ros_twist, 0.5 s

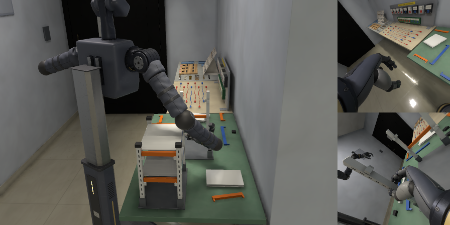R 295 -247 168, -54 84 3, 84 54 -1, 15, tips 15 32 124, 24 62 125, 6 63 124, -10 43 56, -22 42 51. L 408 423 385, 8 -25 -97, -98 -22 -3, 40, tips 15 -19 125, 24 -74 125, 6 -75 125, -10 -40 66, -22 -39 60. Base. Camera -971 -1202 903, 72 59 -36, 62 -78 -4

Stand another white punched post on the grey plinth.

right_twist: {linear: {x: 0.000, y: -0.001, z: -0.003}, angular: {x: 0.00, y: 0.00, z: 0.00}}
right_gripper: {position: 0.019}
right_thumb: {thumb_x: -0.005, thumb_y: -0.033, thumb_z: 0.010}
right_index: {index_x: 0.003, index_y: 0.021, index_z: 0.005}
right_middle: {middle_x: 0.001, middle_y: 0.019, middle_z: 0.005}
right_ring: {ring_x: 0.000, ring_y: 0.000, ring_z: 0.000}
right_little: {little_x: 0.000, little_y: 0.000, little_z: 0.000}
left_twist: {linear: {x: 0.000, y: 0.000, z: 0.000}, angular: {x: 0.00, y: 0.00, z: 0.00}}
left_gripper: {position: 0.040}
left_thumb: {thumb_x: 0.000, thumb_y: 0.000, thumb_z: 0.000}
left_index: {index_x: 0.000, index_y: 0.000, index_z: 0.000}
left_middle: {middle_x: 0.000, middle_y: 0.000, middle_z: 0.000}
left_ring: {ring_x: 0.000, ring_y: 0.000, ring_z: 0.000}
left_little: {little_x: 0.000, little_y: 0.000, little_z: 0.000}
cmd_vel: {linear: {x: 0.000, y: 0.000}, angular: {z: 0.000}}
